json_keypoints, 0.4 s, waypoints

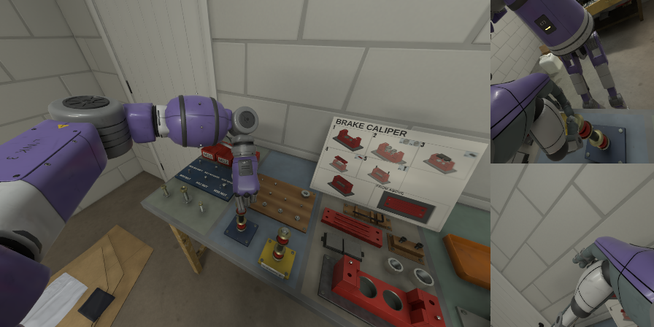R 459 -226 468, 37 92 -9, 91 -35 21, 96, tips 15 -12 123, 21 106 124, 4 106 125, -13 107 122. L 409 132 145, -1 -1 -100, 90 44 -1, 4, tips 18 -33 106, 19 -58 109, 7 -45 63, -10 -43 56. Base. Camera 142 28 522, 73 26 -63, 33 -94 0
{"right": {"points": [414.3, -336.4, 479.4, 405.9, -205.5, 455.9, 511.9, -245.7, 480.7], "thumb": [15.0, -12.0, 123.1], "index": [21.1, 105.6, 124.2], "middle": [4.0, 106.3, 125.3], "ring": [-12.5, 106.7, 121.6]}, "left": {"points": [409.9, 133.4, 265.2, 419.6, 137.2, 145.1, 398.2, 126.9, 145.4], "thumb": [18.1, -32.9, 106.4], "index": [19.0, -58.5, 108.6], "middle": [6.8, -44.9, 62.8], "ring": [-10.0, -42.6, 56.2]}, "base": [0.0, 0.0, 0.000]}

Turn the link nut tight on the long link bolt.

{"right": {"points": [414.2, -336.7, 479.1, 405.8, -205.7, 455.7, 511.8, -245.9, 480.5]}, "left": {"points": [407.9, 133.5, 264.2, 416.6, 128.5, 144.2, 398.6, 137.1, 144.2], "thumb": [18.1, -37.9, 103.5], "index": [19.0, -51.5, 104.6], "middle": [6.8, -44.9, 62.7], "ring": [-9.9, -42.6, 56.1]}, "base": [0.0, 0.1, 0.000]}
